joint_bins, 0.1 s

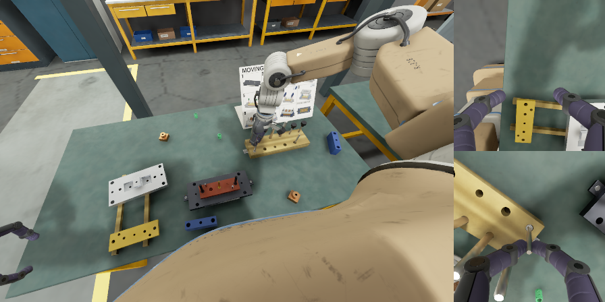R joints 97 39 -119 97 -64 1 33, 392 -314 107, 1 0 -100, -40 92 0, 2, tips 0 -10 145, 0 9 146. L joints 111 71 -118 123 -79 1 -40, 288 419 172, 0 0 -100, 100 0 0, 59, tips 0 38 146, 0 -38 146. Torso joints 614. Base. Head -24 56. Camera 81 -29 631, 51 -23 -83, -41 -91 0

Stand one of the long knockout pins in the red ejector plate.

130 127 131 137 126 124 136 0 128 128 128 128 128 128 128 128 128 128 128 128 128 119 128 128 128 128 128 128 128 128 128 128 128 128
